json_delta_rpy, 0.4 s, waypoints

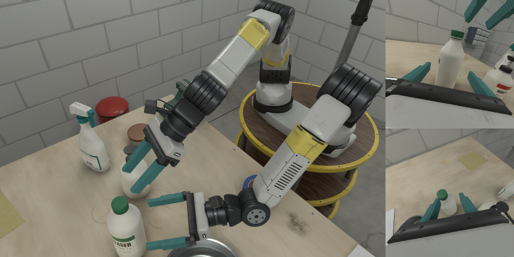R 838 31 257, 69 -15 -71, -20 -98 1, 56. L 832 84 120, 82 -54 -17, -55 -84 0, 110. Camera 989 445 791, -46 -58 -67, -79 62 1

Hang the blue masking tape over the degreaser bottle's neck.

{"right": {"position": {"x": -41.8, "y": -76.3, "z": 27.0}, "rotation": {"roll": 0.0, "pitch": 0.3, "yaw": 0.0}}, "left": {"position": {"x": -87.8, "y": 28.8, "z": -0.7}, "rotation": {"roll": 5.3, "pitch": 6.3, "yaw": -3.7}, "grip": 0.79}}
